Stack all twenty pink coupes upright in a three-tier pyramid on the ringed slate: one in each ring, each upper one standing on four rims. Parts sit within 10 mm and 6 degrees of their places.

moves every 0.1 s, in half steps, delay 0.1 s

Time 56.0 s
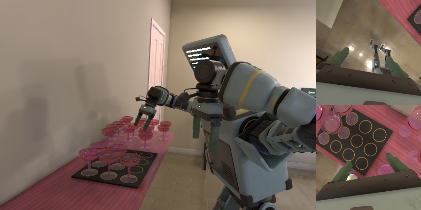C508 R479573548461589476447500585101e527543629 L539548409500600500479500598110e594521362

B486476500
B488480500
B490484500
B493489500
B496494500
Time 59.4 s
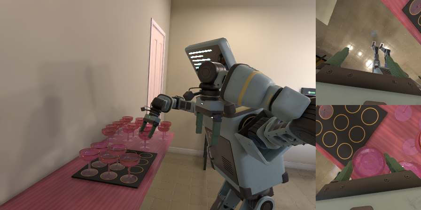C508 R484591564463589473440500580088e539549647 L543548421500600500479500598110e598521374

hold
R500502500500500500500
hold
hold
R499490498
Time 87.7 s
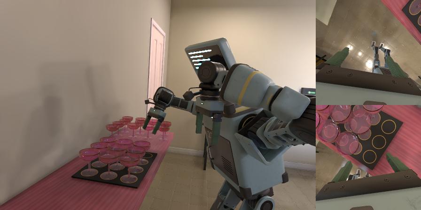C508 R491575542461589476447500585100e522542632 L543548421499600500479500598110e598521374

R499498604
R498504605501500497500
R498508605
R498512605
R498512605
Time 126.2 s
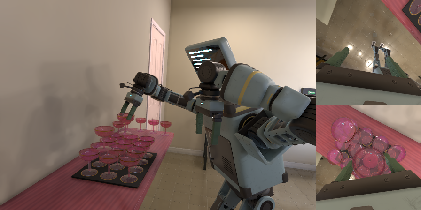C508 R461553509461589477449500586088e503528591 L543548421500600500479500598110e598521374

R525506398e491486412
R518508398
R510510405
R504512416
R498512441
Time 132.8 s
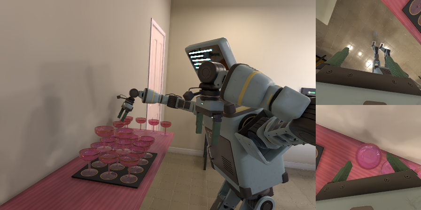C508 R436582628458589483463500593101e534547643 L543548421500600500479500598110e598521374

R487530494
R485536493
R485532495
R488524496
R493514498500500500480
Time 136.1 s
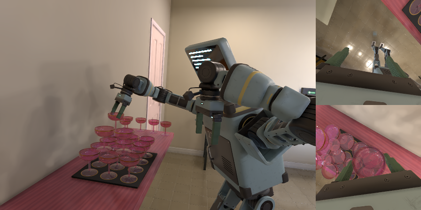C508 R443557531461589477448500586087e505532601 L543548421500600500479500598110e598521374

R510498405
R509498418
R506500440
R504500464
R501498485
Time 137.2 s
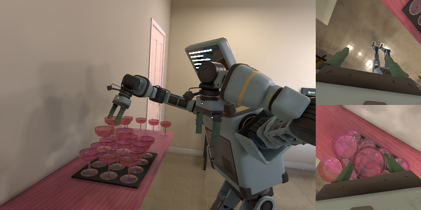C508 R445557508462589476447500585087e502530585 L543548421500600500479500598110e598521374

R502530495
R501524496
R501516497
R500510500
hold
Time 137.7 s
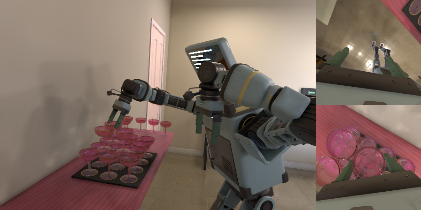C508 R446563506462589476447500585087e501533585 L543548421500600500479500598110e598521374

hold
hold
R500500500500500500514
hold
hold
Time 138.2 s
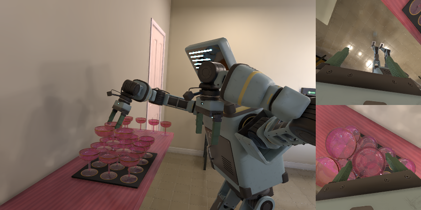C508 R445563506462589476447500585101e501534585 L543548421500600500479500598110e598521374

hold
R503494503
R508484505
R516472515
R524462532e510476535
R528464554
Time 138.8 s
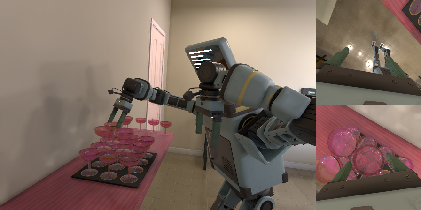C508 R448559509462589476447500585101e502530589 L543548421500600500479500598110e598521374

R525478576
R516494592
R507506602
R502514606e534516588
R498514605e538514582
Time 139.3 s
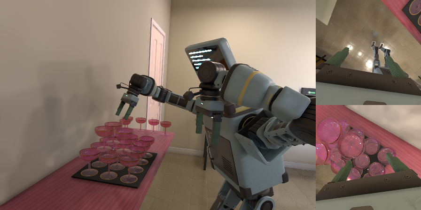C508 R453556532461589476447500585101e509533612 L543548421500600500479500598110e598521374

R494516606
R491520605
R491522605
R491520605
R491522605
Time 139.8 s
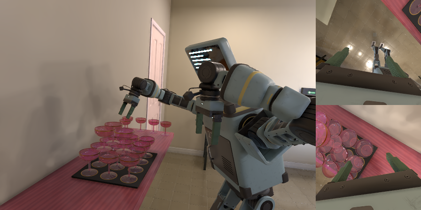C508 R452561562461589476447500585101e521539631 L543548421500600500479500598110e598521374

R491522605e548512551
R491522603
R491522603
R491522603
R491526603
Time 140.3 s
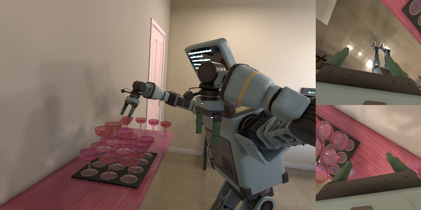C508 R450567591461589476447500585101e534544643 L543548421499600500479500598110e598521374

R489524604
R489524604500500500500
R490524601
R491524603
R491524603e513498508
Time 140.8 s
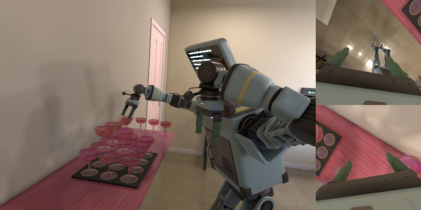C508 R447574620461589476447500585101e541547647 L543548421499600500479500598110e598521374

R491524603
R489522600500500500500
R491522588
R491516569
R494510549
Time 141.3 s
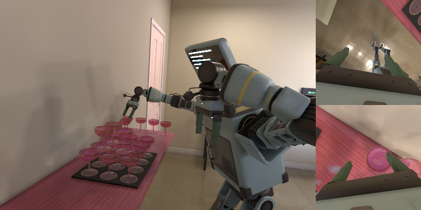C508 R445581647462589476447500585101e539547646 L543548421500600500479500598110e598521374

R497506527
R499502509
hold
hold
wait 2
R494516496
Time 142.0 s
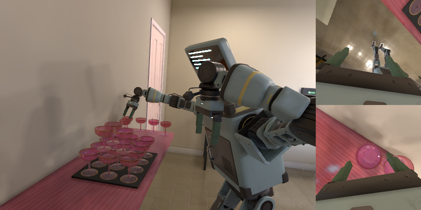C508 R444582652461589476447500585101e538547646 L543548421500600500479500598110e598521374

R487530492
R484536491
R487532492
R491524493
R494514496500500500481
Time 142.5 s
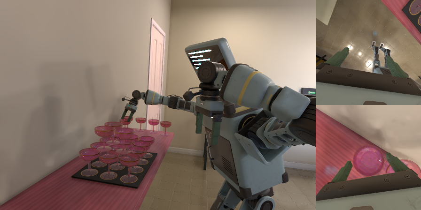C508 R441589651461589476447500585101e536549645 L543548421500600500479500598110e598521374

R497508499
R497504499
hold
hold
R499490498500500500494
R502474493
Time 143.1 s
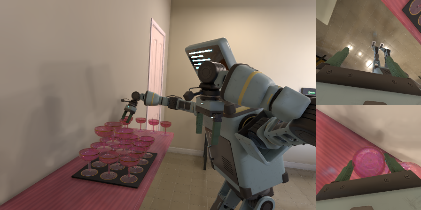C508 R441590650462589476447500585087e535549644 L543548421500600500479500598110e598521374

R508450476
R516434456
R522434432
R529444415e524484515
R532456406
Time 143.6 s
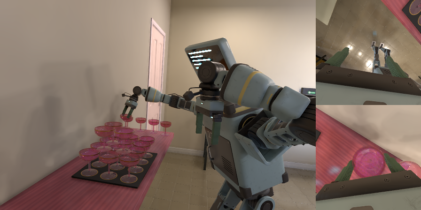C508 R444576638461589477447500585087e540546647 L543548421500600500479500598110e598521374

R534464400
R533472399
R533474397500500500500
R535478396
R535480396
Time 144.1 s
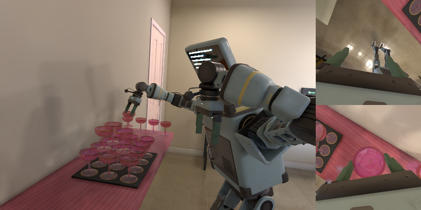C508 R453567610461589477448499585087e541545648 L543548421500600500479500598110e598521374

R535482396e481486488
R533482397
R533480397
R533482397500500500500
R533480397
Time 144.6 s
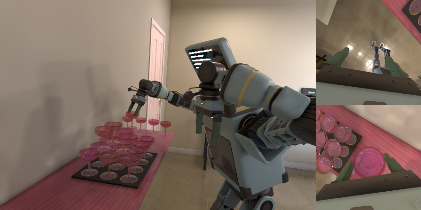C508 R462562581461589476448500585087e533541642 L543548421500600500479500598110e598521374

R533478397e457476463
R530480395e454470455
R523484394
R516488392
R509492390
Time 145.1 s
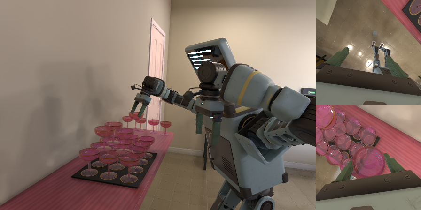C508 R470557551462589476447500585087e519534627 L543548421499600500479500598110e598521374

R505494392
R503498390e453476413
R500500389e458478409
R500498389e464484407
R499500398e472488410
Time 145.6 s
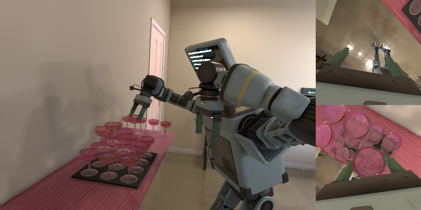C508 R471556521462589476447500585087e506529602 L543548421500600500479500598110e598521374

R498502411e482486419
R498502437
R498498460499500503500
R500500483
hold
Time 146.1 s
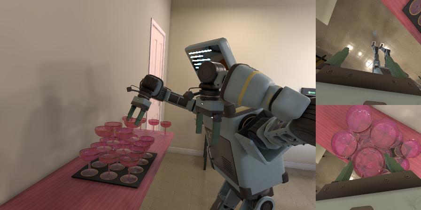C508 R470557502461589476447500585087e503527588 L543548421500600500479500598110e598521374

hold
hold
hold
R495512498
R492524496
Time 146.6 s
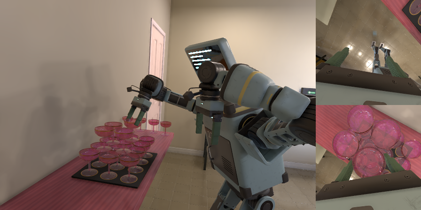C508 R470558502461589476447500585087e503528588 L543548421499600500479500598110e598521374

R492528496
R495522498
R499516498
R502510499
hold
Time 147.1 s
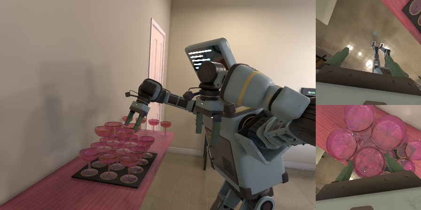C508 R468563501461589476447500585087e502531588 L543548421500600500479500598110e598521374

hold
R498502501500500500514
hold
hold
hold
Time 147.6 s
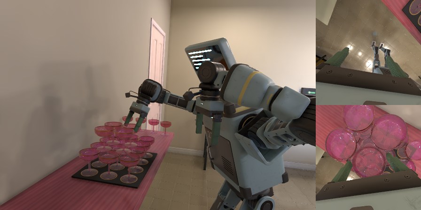C508 R468563501461589476447500585101e502531588 L543548421500600500479500598110e598521374

R503498501
R506488504
R510476509
R518464525
R525458546
R526464571
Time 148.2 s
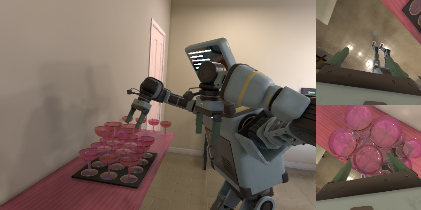C508 R472557505461589476447500585101e504528593 L543548421500600500479500598110e598521374

R524480589e526496582
R517494600e534502594
R513504606501500497500
R508510605
R502512606
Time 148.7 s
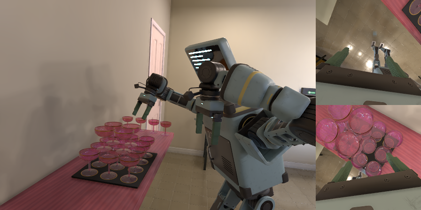C508 R477554531461589476447500585101e513531618 L543548421499600500479500598110e598521374

R500512606
R498516607
R498518605
R497518603e572520570
R497518603
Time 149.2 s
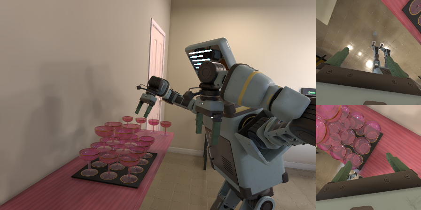C508 R477559561461589476447500585101e531538640 L543548421500600500479500598110e598521374

R498520605
R495522604
R495522604
R495522604
R495522604
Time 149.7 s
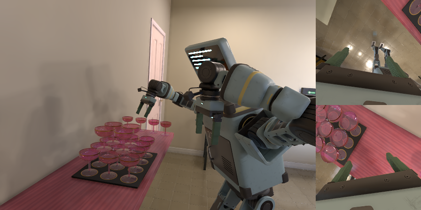C508 R476565590461589476447500585101e551545652 L543548421500600500479500598110e598521374

R495522604
R496522606
R495522604500500500500
R495522604
R495522604
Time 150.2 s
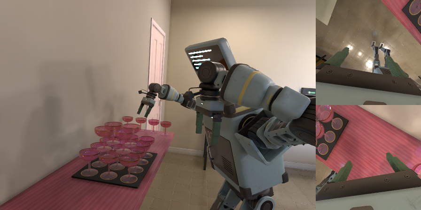C508 R475571619461589476447500585101e566547657 L543548421499600500479500598110e598521374

R497522603
R497522603e515508505
R495522604500500500500e505510502
R493522605
R494522602
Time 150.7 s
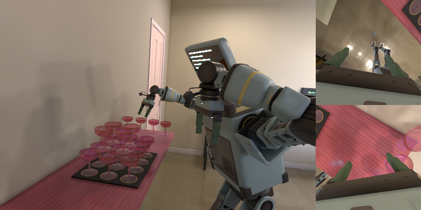C508 R475577648461589476447500585101e569549657 L543548421499600500479500598110e598521374

R495520593
R497516580
R498512558
R497508537
R498504518
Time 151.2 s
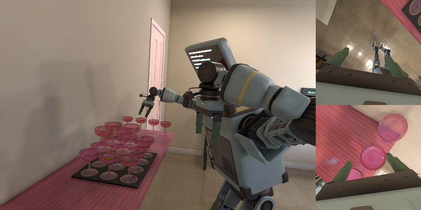C508 R474581670461589476447500585101e565548657 L543548421500600500479500598110e598521374

hold
hold
hold
hold
R492516496
R487532492
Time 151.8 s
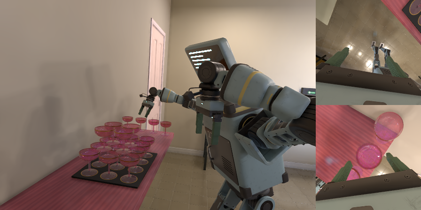C508 R473583671461589476448499585101e565548657 L543548421499600500479500598110e598521374

R484536491
R487532492
R492524495
R494514496500500500481
R495508498
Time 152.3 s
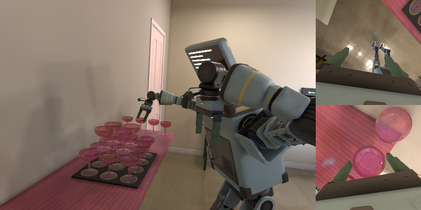C508 R470591669461589476447499585094e563548656 L543548421500600500479500598110e598521374

R497504499
hold
hold
R499490498499500498495
R499474492
R497450474
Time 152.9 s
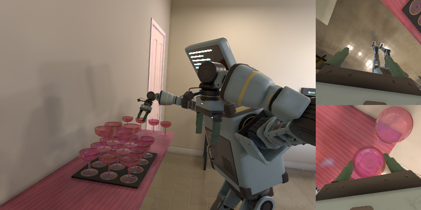C508 R470589669462589476448500585086e562548656 L543548421500600500479500598110e598521374

R496434453
R494434430501500502500
R491444410
R490456402
R490464397
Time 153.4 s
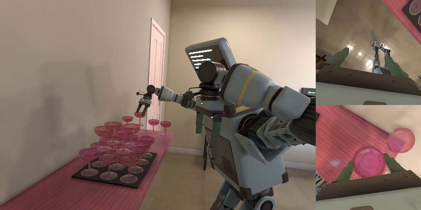C508 R468574651461589477448499585086e561547656 L543548421500600500479500598110e598521374

R492470395
R491474393
R491478393
R490480391
R488480391500500500500
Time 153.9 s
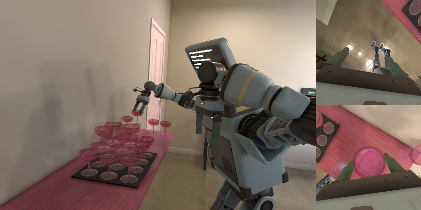C508 R465566621461589476448500585086e553546653 L543548421500600500479500598110e598521374

R488480391e448486479
R489480393e446478473
R489480393e444478469
R487484392
R484486391
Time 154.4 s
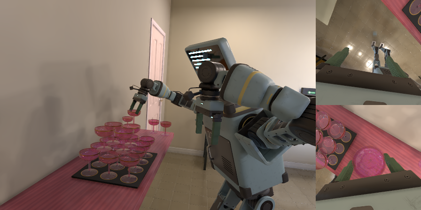C508 R461561591462589476448500585086e537541645 L543548421500600500479500598110e598521374

R482486392
R482492392
R481494394
R482494392e441478432
R482494392501500502500e446474428
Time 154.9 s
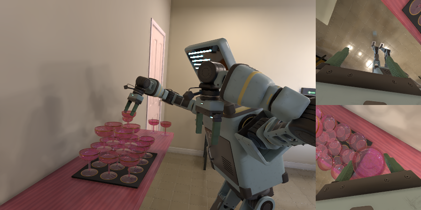C508 R457558564462589476447500585086e523538632 L543548421500600500479500598110e598521374

R483492394
R483494400
R485494412
R490496436
R495498462
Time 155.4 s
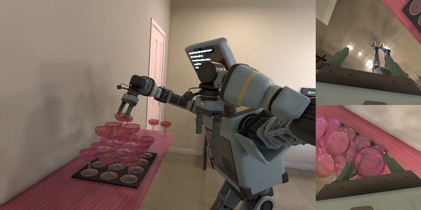C508 R451557534462589476447500585086e508532609 L543548421500600500479500598110e598521374

R498498484
R499498496
hold
hold
hold
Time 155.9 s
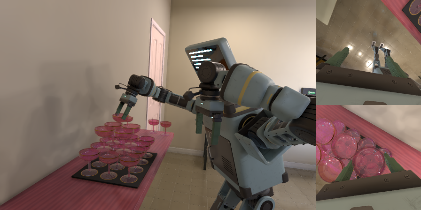C508 R450557531461589476447500585086e507532607 L543548421500600500479500598110e598521374

R501512497
R502524493
R502528493
R501524496
R502516499
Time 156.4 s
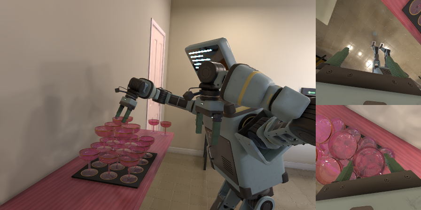C508 R451562529461589476447500585086e507535607 L543548421500600500479500598110e598521374

R502508499
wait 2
R500500500
hold
R500500500500500500515
hold
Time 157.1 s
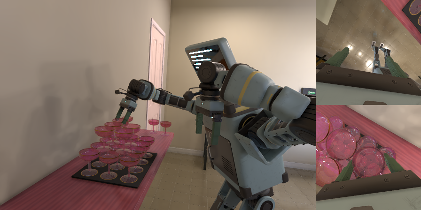C508 R451563529461589476447500585086e507535607 L543548421500600500479500598110e598521374

hold
hold
hold
R504490505
R513478512e509484514
R526468531
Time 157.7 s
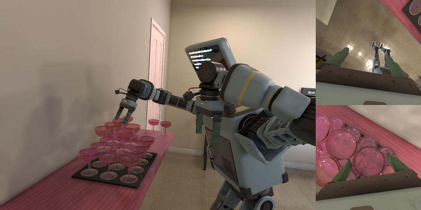C508 R451562530461589476447500585101e507534608 L543548421500600500479500598110e598521374

R536466553
R544480575
R548494591
R547508596
R545516596
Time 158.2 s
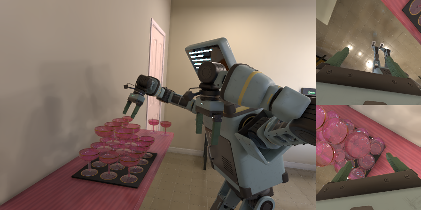C508 R463557548461589476447500585101e519535627 L543548421500600500479500598110e598521374

R544520599499502498500
R540522598
R536524600
R532524601
R532524601502502499500
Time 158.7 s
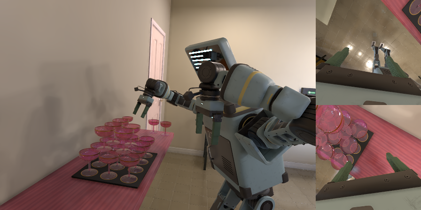C508 R474563576461589476448500586101e541543647 L543548421500600500479500598110e598521374

R530522602
R530522602499502498500
R530524602
R530524602500502500500e588518526
R529522602e580520516
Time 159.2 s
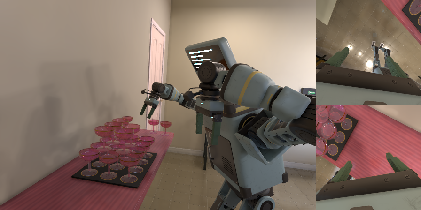C508 R483569604461589477450500586101e567548657 L543548421500600500479500598110e598521374

R528522601500502500500e576520511
R529522602e568516505
R530524602e565514502
R530524602e555512499
R529524602e548510498
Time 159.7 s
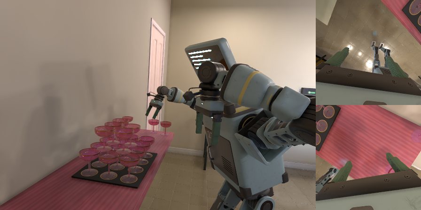C508 R492576632460589477451500587101e586552658 L543548421500600500479500598110e598521374

R528522601e537506497
R527520592e531508497
R523518581e518508498
R517514560
R511508536
